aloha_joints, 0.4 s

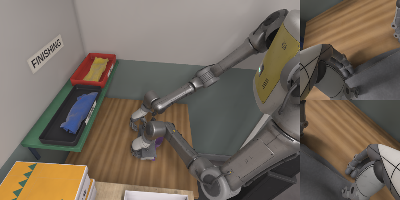R joints 33 8 -53 61 24 -48 28, 622 -2 23, -19 0 -98, 88 44 -17, 28, tips 15 30 134, 25 73 135, 7 74 135, -12 74 132. L joints 15 17 -44 84 2 -72 76, 546 144 30, -20 -19 -96, -87 -42 26, 32, tips 15 -27 134, 25 -75 135, 7 -76 135, -11 -74 131. Torso joints 939. Base. Camera 363 647 885, 22 -71 -66, -94 -33 4
[0.256, 0.299, -0.772, 1.471, 0.041, -1.255, 1.333, 0.31, 0.015, -0.027, 0.134, 0.025, -0.075, 0.135, 0.007, -0.076, 0.135, -0.011, -0.074, 0.131, 0.568, 0.142, -0.929, 1.061, 0.411, -0.837, 0.487, 0.27, 0.015, 0.030, 0.134, 0.025, 0.073, 0.135, 0.007, 0.074, 0.135, -0.012, 0.074, 0.132, 0.939, 0.000, 0.000, 0.000]

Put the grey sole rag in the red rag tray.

[0.255, 0.297, -0.767, 1.479, 0.062, -1.271, 1.323, 0.25, 0.015, -0.031, 0.134, 0.025, -0.071, 0.135, 0.007, -0.073, 0.135, -0.011, -0.071, 0.132, 0.574, 0.142, -0.931, 1.063, 0.431, -0.871, 0.482, 0.21, 0.015, 0.031, 0.134, 0.025, 0.070, 0.135, 0.007, 0.071, 0.135, -0.012, 0.069, 0.132, 0.939, 0.000, 0.000, 0.000]
